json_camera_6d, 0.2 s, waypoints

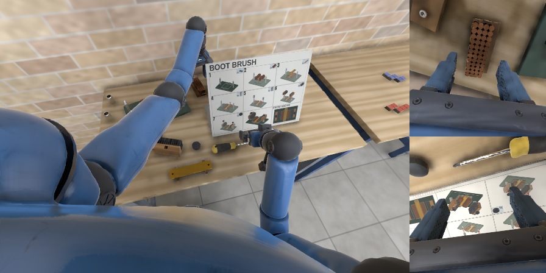R 193 -10 636, -4 -16 99, -100 6 -3, 94. L -32 -300 819, 0 51 86, -91 36 -22, 62. Base. Head 17 59. Camera 635, 0 -51 -86
{"right": {"position": [0.193, -0.010, 0.636], "rotation": [0.052, 0.986, 0.159, -0.998, 0.057, -0.031], "gripper": 0.094}, "left": {"position": [-0.032, -0.300, 0.819], "rotation": [0.422, 0.780, -0.462, -0.907, 0.362, -0.216], "gripper": 0.062}, "base": [0.000, 0.000, 0.000], "head": [0.292, 1.036]}

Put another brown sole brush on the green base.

{"right": {"position": [0.193, -0.010, 0.636], "rotation": [0.052, 0.986, 0.159, -0.998, 0.057, -0.031], "gripper": 0.094}, "left": {"position": [-0.032, -0.289, 0.839], "rotation": [0.415, 0.783, -0.463, -0.910, 0.357, -0.212], "gripper": 0.062}, "base": [0.000, 0.000, 0.000], "head": [0.292, 1.036]}
